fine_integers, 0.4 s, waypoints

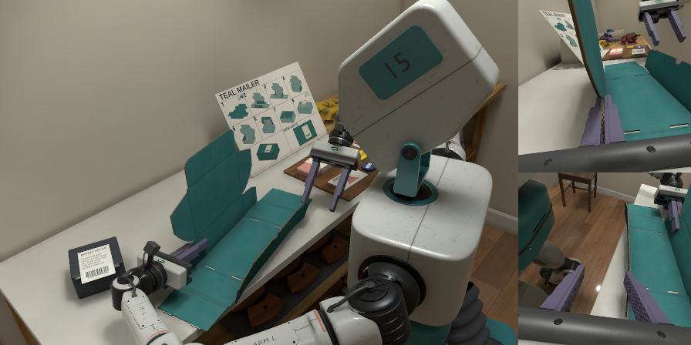R 325 -161 899, 1 76 -65, 100 0 1, 70. L 550 75 851, 0 -97 -23, -100 0 0, 2. Base. Camera -58 747 1606, 45 -72 -52, -86 -50 -5
32525,-16123,89943,-17072,-17168,-7953,6968,54961,7461,85058,13705,-13779,10923,244,0,0,0

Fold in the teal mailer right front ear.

31799,-18857,84943,-15286,-15357,-9577,6968,54963,7575,84650,13758,-13781,10937,13,0,-1,-1
